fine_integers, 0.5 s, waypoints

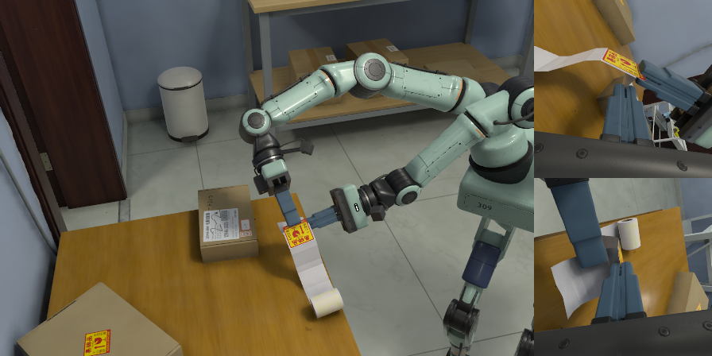R 467 -415 128, 41 67 -62, 51 39 76, 0. L 437 -397 101, 76 -63 -18, -24 -53 81, 0. Camera 1183 48 875, -65 -47 -60, -55 83 -6
46661,-41490,12827,10339,25067,13041,38,43669,-39662,10102,18638,2698,10509,11

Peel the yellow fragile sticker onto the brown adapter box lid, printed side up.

46631,-41481,12795,10322,25074,13027,0,44334,-38752,9686,19425,-197,12657,0
